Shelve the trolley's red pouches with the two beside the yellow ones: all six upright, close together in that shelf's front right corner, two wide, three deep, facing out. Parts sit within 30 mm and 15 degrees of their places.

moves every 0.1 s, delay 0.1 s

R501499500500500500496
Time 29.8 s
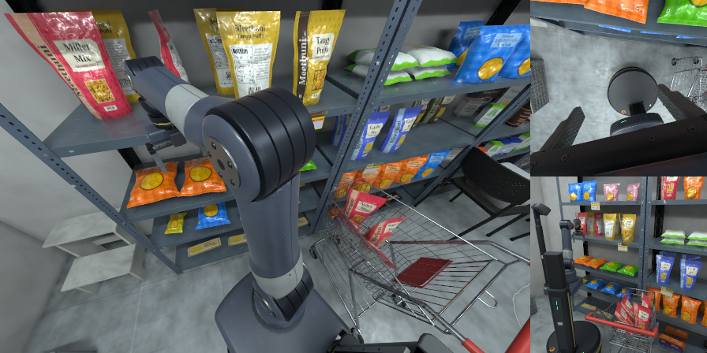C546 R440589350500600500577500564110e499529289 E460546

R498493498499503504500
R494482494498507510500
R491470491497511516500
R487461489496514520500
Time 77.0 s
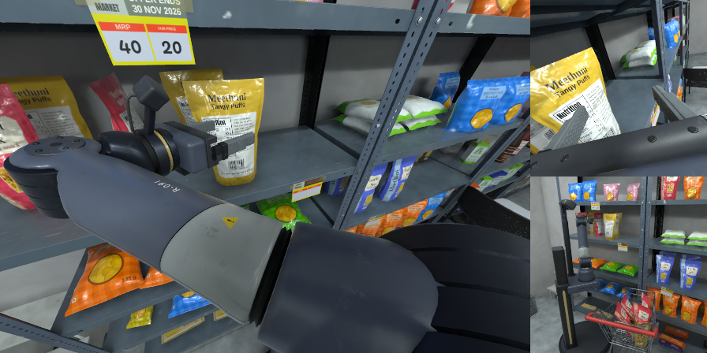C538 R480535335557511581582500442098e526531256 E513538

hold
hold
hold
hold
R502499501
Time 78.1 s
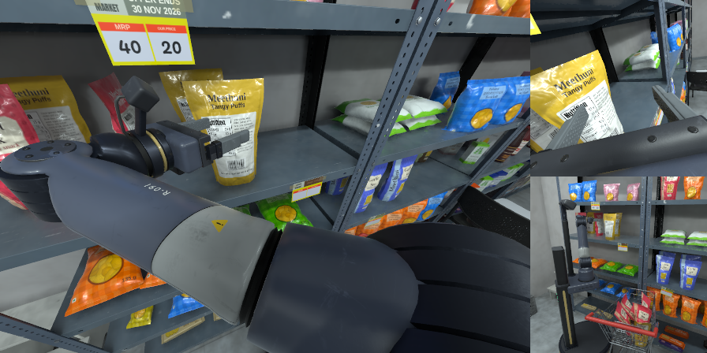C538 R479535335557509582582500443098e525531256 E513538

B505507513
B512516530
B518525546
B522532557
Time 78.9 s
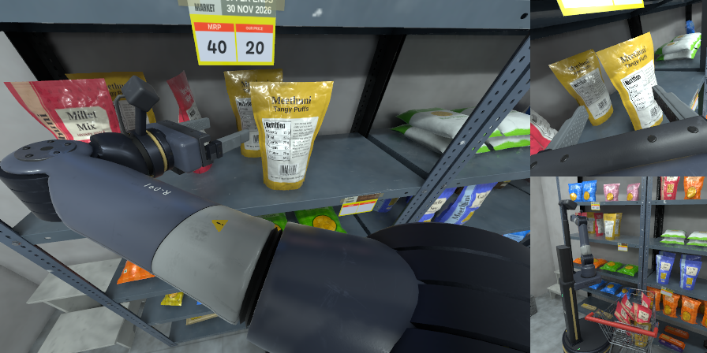C538 R473536329553509584585499447098e521533254 E513538

B514520537
B507510519
R503499498
hold
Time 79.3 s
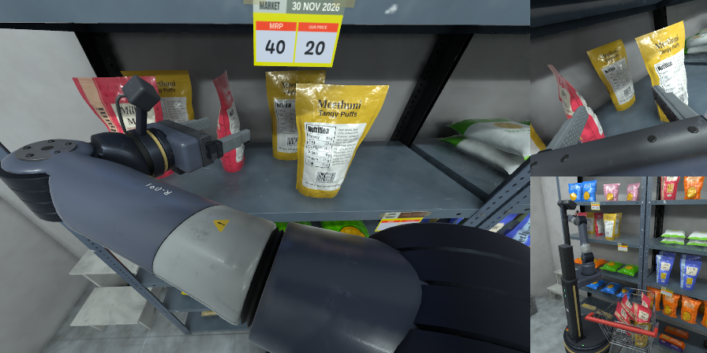C538 R478535337558509581582499442098e524531257 E513538

hold
hold
R490499511
R479497522499501500500
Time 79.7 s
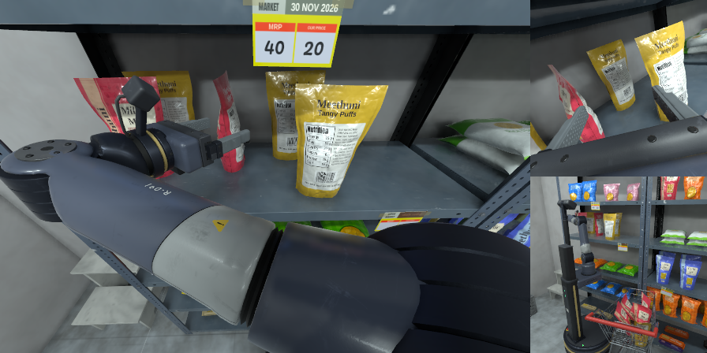C538 R478535338558509581581500442098e521532259 E513538

R467497532
R462497536
R463499538500500501500
R466499536
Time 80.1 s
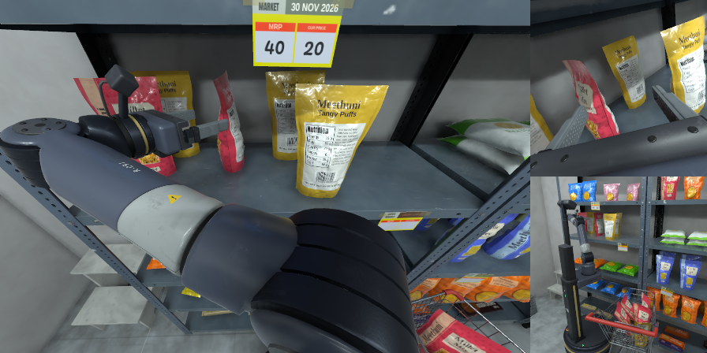C538 R463534352559511580580499441098e502541270 E513538

R473499530501499500500
R481500521
R491499510501499500500
hold
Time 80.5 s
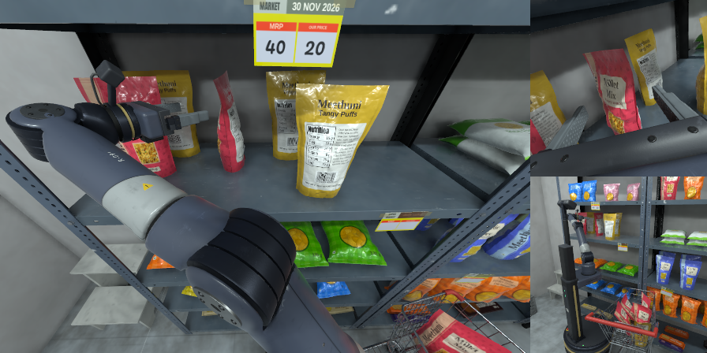C538 R453534363559511580581500441098e491550277 E513538

hold
hold
hold
hold
hold
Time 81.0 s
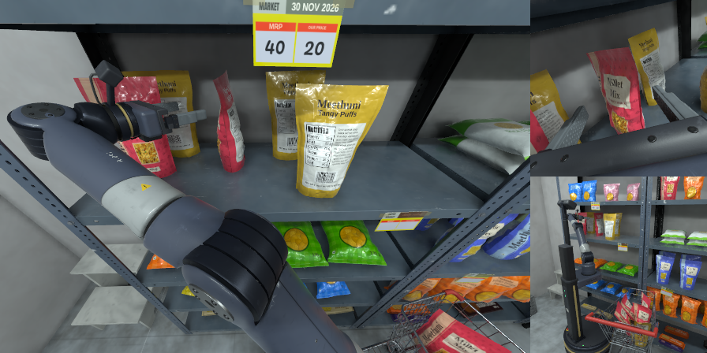C538 R452534364558510581581500441098e490551278 E513538

R501499498
hold
hold
hold
R512500514
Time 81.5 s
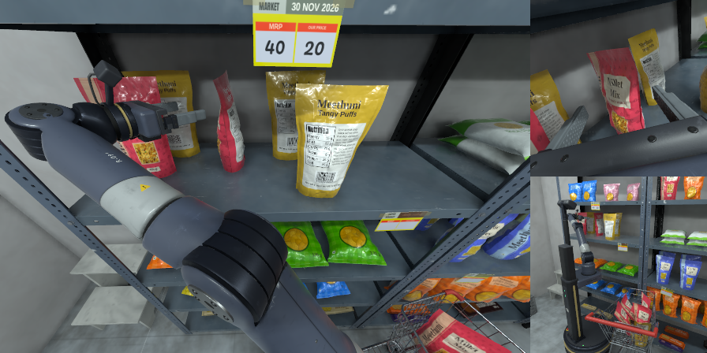C538 R452534364558510581581500441098e490551278 E513538

R522501527
R526502533
R524503532
R521503528
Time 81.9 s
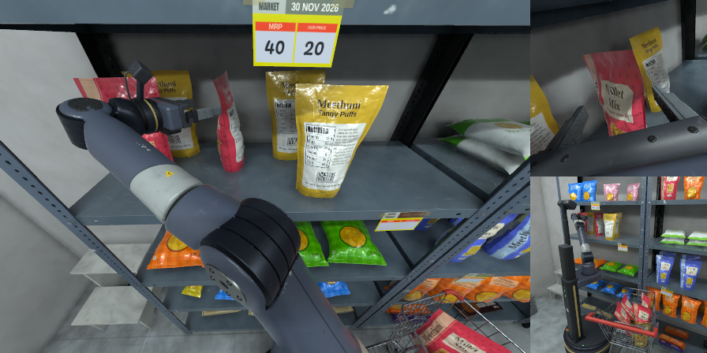C538 R460535375558510580581500441098e494549281 E513538

R520503525
R518503523
R517503522500499500460
R511503518500499500460
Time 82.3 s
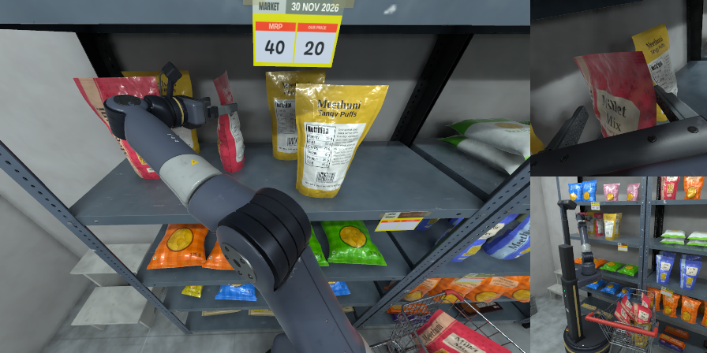C538 R468537386558510581581500441098e497549286 E513538

R504501512500500500460
R499500506500500500460
R499500502500500500460
R500499500500500500460
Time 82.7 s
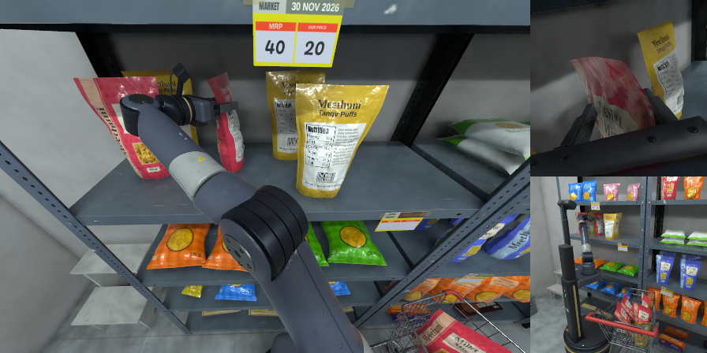C538 R469537391558511581581500442061e497551289 E513538

R500499500500500500490
R500499500500500500490
R500500500500500500490
R499500500500500500490
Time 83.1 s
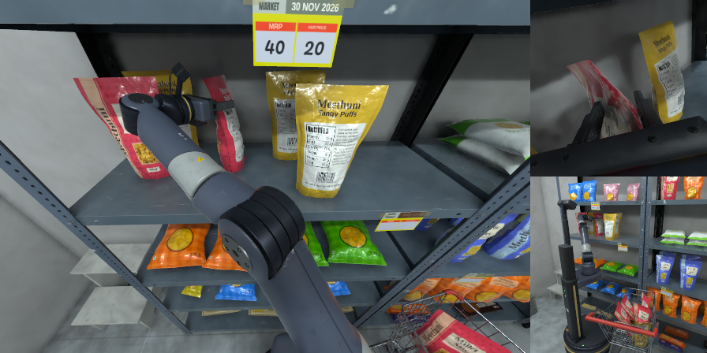C538 R469537392558511581581500442042e497552290 E513538

R499499500501500500490
R500499500501500500490
R500499500500500500490
R500499500500500501490
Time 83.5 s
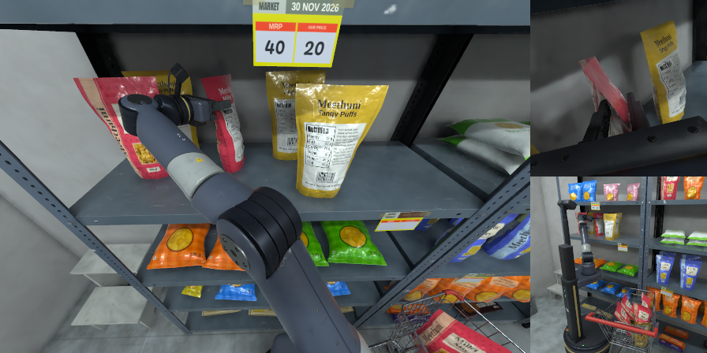C538 R468537392558510581581500442024e496553290 E513538

R500499500500500501490
R500499500500500500491
R500500500500500500494
R500499500500500500495
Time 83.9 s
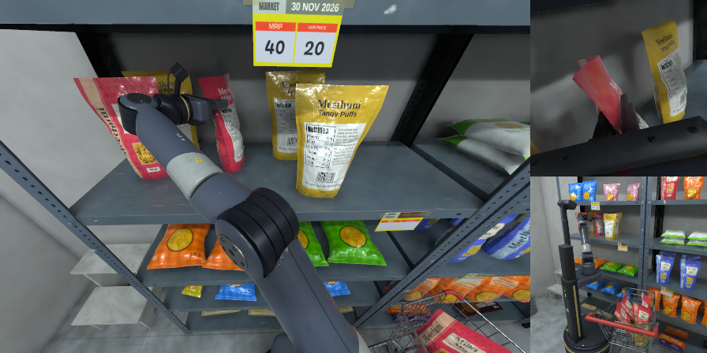C538 R467537393558511581581500442007e495554291 E513538

hold
R501499499
hold
hold
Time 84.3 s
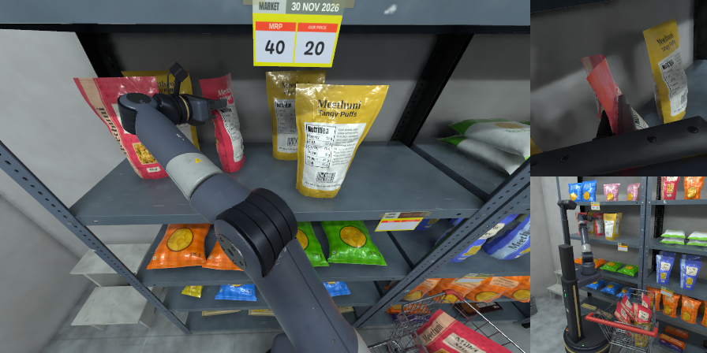C538 R467537393558511581581500442004e495554291 E513538

hold
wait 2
R501499499500500500497
hold
hold
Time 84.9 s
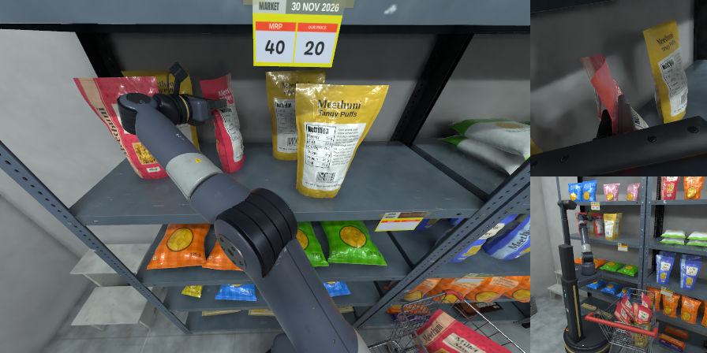C538 R467537393558511581581500442002e495554291 E513538

hold
hold
hold
hold
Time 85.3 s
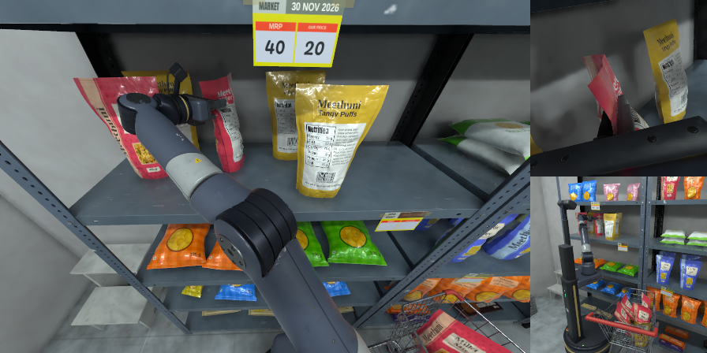C538 R467537393558511581581500442002e495554291 E513538

hold
hold
hold
hold
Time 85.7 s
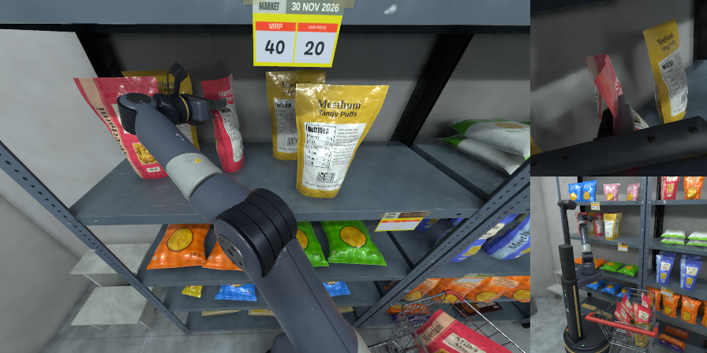C538 R467537393558511581581500442002e495554291 E513538

hold
R502498499
R502497499
R501495499
R501493498
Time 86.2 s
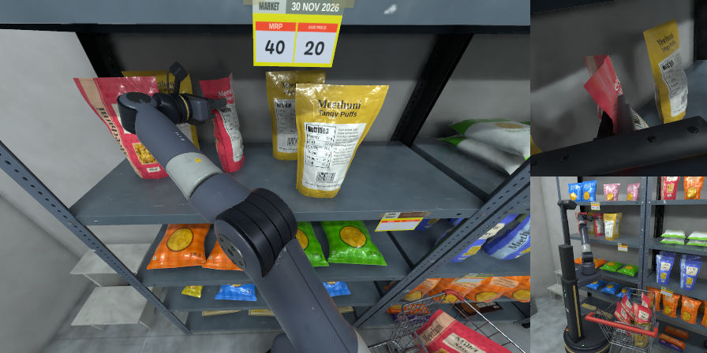C538 R467537393558511581581500442002e494555292 E513538

R501491498
R502490498
R502491498
R502491498
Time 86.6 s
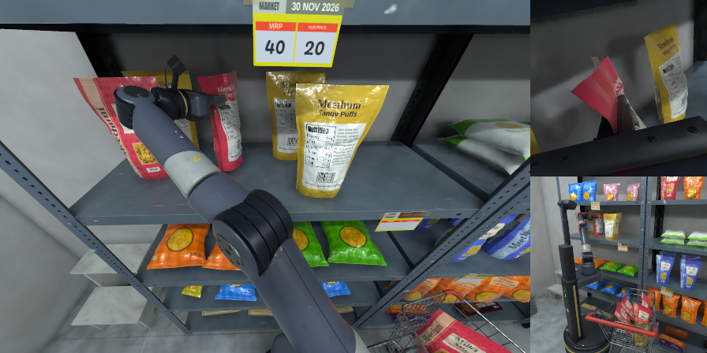C538 R467534393558511581581500442002e493556292 E513538

R501491498
R501491498
R502492499501500499500
R502494499
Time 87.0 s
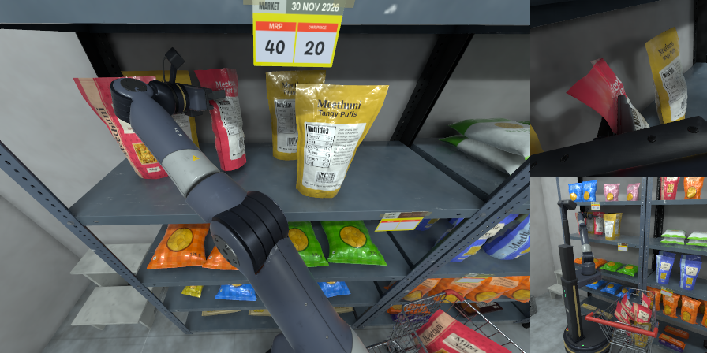C538 R467531392558511581581500442002e492558294 E513538

R501496499
R501496498
hold
hold
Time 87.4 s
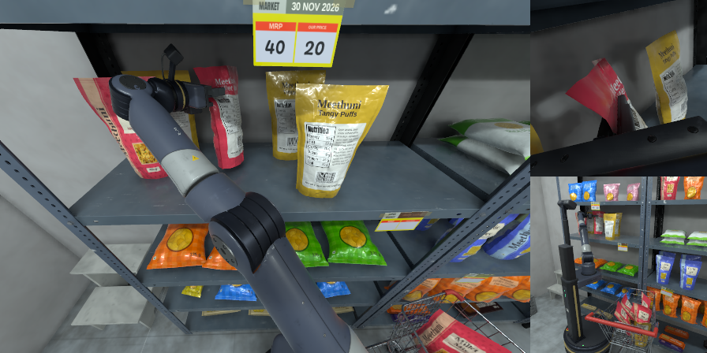C538 R467530393558510581581500442002e491559294 E513538

hold
hold
hold
hold
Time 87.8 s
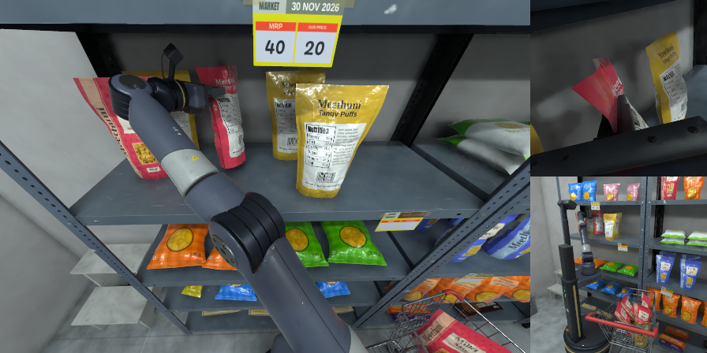C538 R467529393558510581581500442002e491559294 E513538

hold
hold
hold
hold
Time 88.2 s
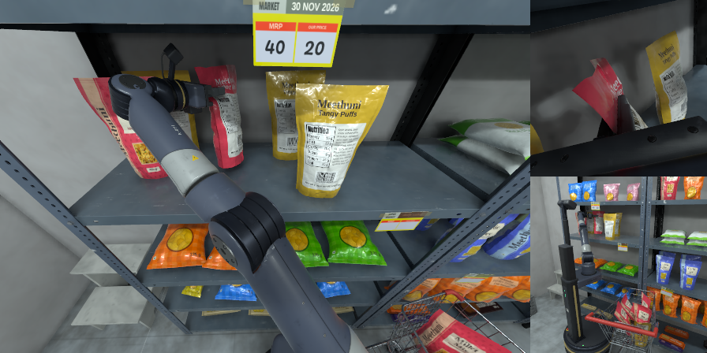C538 R467529392558510581581500442002e491559294 E513538

hold
hold
hold
hold
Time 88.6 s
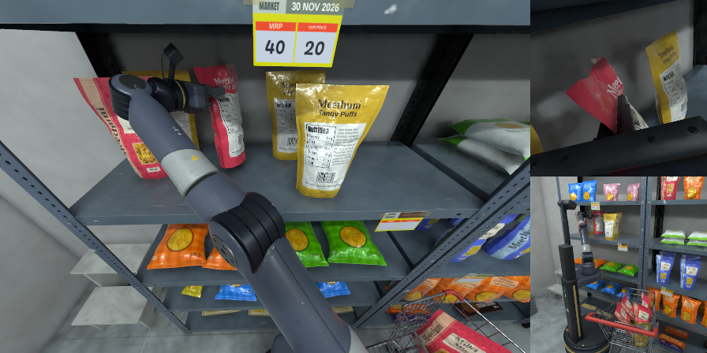C538 R467529392558510581581500442002e491559294 E513538

hold
hold
hold
hold
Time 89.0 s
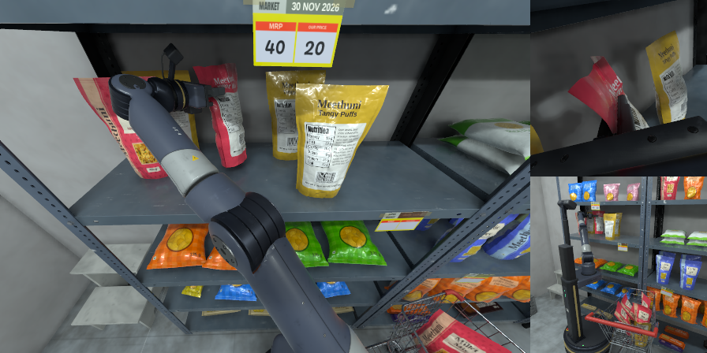C538 R467529392558510581581500442002e491559294 E513538

hold
hold
hold
hold
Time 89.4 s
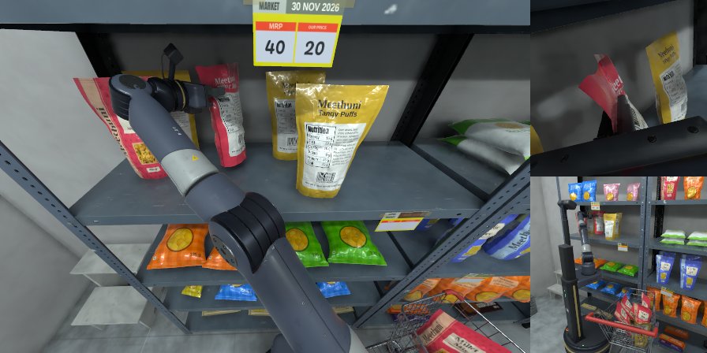C538 R467529393558510581581500442002e491559294 E513538

hold
hold
hold
hold
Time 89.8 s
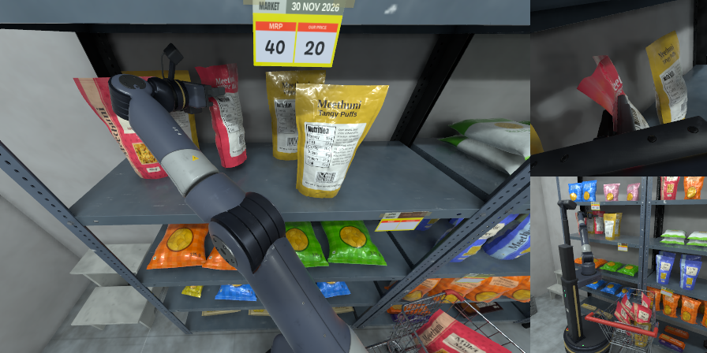C538 R467529392558510581581500442002e491559294 E513538

hold
hold
hold
hold
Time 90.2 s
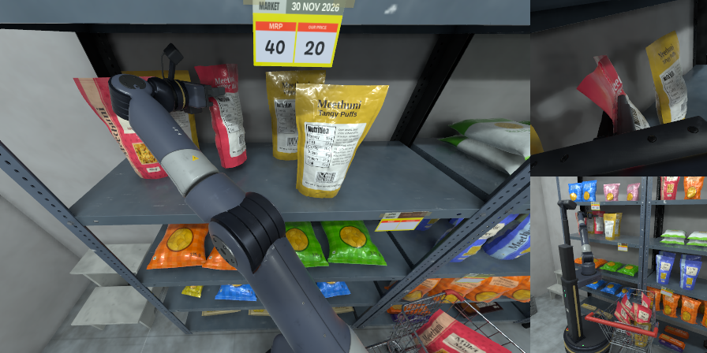C538 R467529392558510581581500442002e491559294 E513538

hold
hold
hold
hold
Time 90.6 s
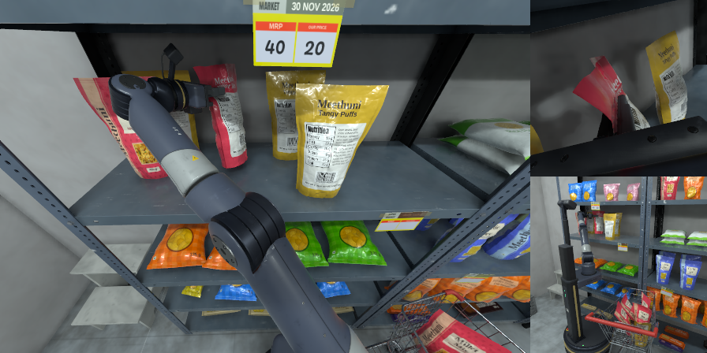C538 R467529392558510581581500442002e491559294 E513538

hold
hold
hold
hold
